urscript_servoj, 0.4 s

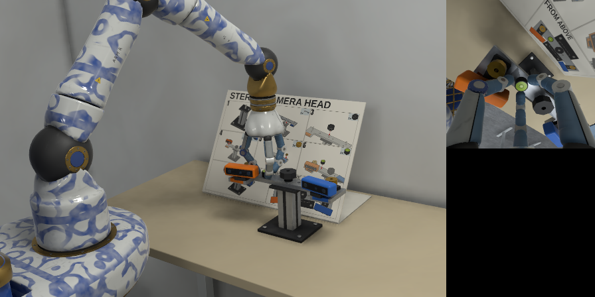R joints 6 31 -15 99 10 51 51, 513 -142 140, 0 0 -100, 24 -97 0, 28, tips 0 -22 146, 19 11 146, -19 11 146. Torso joints 536. Base. Camera -533 -855 603, 74 60 -30, 61 -79 -7
servoj([0.1088, 0.5395, -0.2579, 1.7314, 0.1718, 0.8911, 0.8846])
rq_move(204)
set_thumb([0.000, -0.022, 0.146])
set_index([0.019, 0.011, 0.146])
set_middle([-0.019, 0.011, 0.146])
set_torso([0.536])
set_base([0.000, 0.000, 0.0000])

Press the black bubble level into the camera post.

servoj([0.0874, 0.4253, -0.2803, 1.7203, 0.1374, 1.0130, 0.9078])
rq_move(148)
set_thumb([0.000, -0.038, 0.146])
set_index([0.033, 0.019, 0.146])
set_middle([-0.033, 0.019, 0.146])
